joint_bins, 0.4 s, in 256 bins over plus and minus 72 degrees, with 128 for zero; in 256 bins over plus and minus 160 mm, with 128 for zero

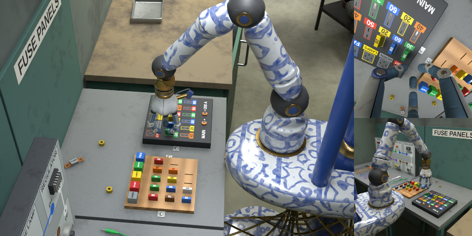R joints -14 22 -15 122 10 37 -105, 440 5 88, 0 0 -100, -12 99 0, 26, tips 0 -21 147, 18 11 147, -18 11 146. Torso joints 518. Base. Camera 181 1155 1212, 14 -72 -68, -98 -20 1

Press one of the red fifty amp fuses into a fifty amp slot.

111 132 133 124 127 127 151 46 128 128 128 128 128 128 128 128 128 128 128 128 128
